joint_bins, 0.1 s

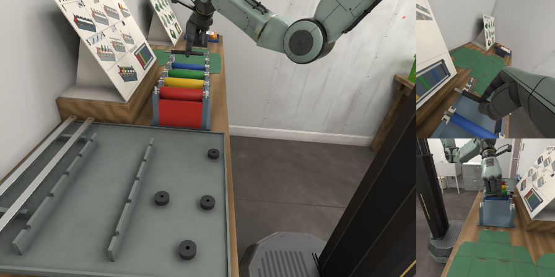R joints 42 24 86 -21 -78 51, 540 -477 998, 20 1 -98, -1 -100 -1, 1, tips 20 41 148, 22 68 150, 8 54 76, -14 52 68. Torso joints 781. Base. Camera 485 516 1268, -4 -83 -55, -100 0 8

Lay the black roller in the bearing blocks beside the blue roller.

131 129 122 129 133 127 1 128 128 128 128 128 128 128 128 128 128 128 128 128 128 128 128
